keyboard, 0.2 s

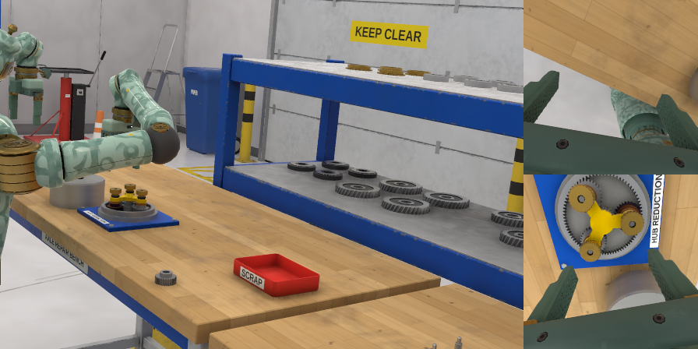R -336 398 1966, -1 100 0, -71 -1 -70, 79. L -682 339 2258, -1 100 0, 77 0 -64, 110. Base. Camera 537, 2 19 98, 100 -9 0

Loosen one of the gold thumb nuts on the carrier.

R> d17 f8 s14 e24
